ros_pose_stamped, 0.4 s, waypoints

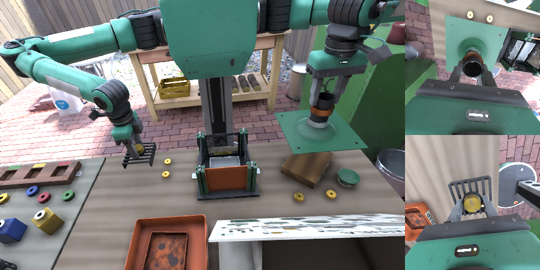R 434 -284 939, 0 0 -100, -100 -1 0, 48. L 462 274 1085, 0 0 -100, 0 -100 0, 44. Base. Camera 912 -6 1392, -75 -8 -65, 0 99 -12
right_pose: {position: {x: 0.4343, y: -0.2844, z: 0.9388}, orientation: {x: -0.712, y: 0.702, z: 0.000, w: 0.002}}
right_gripper: {position: 0.0478}
left_pose: {position: {x: 0.4617, y: 0.2741, z: 1.0846}, orientation: {x: 1.000, y: 0.002, z: -0.002, w: 0.002}}
left_gripper: {position: 0.0436}
base: {forward: 0.0000, left: 0.0000, turn_left: 0.000}

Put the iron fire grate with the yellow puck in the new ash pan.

right_pose: {position: {x: 0.4530, y: -0.1511, z: 1.0143}, orientation: {x: -0.712, y: 0.702, z: 0.001, w: 0.003}}
right_gripper: {position: 0.0378}
left_pose: {position: {x: 0.4610, y: 0.2747, z: 1.0867}, orientation: {x: 1.000, y: 0.002, z: -0.001, w: 0.002}}
left_gripper: {position: 0.0336}
base: {forward: 0.0000, left: -0.0001, turn_left: 0.000}
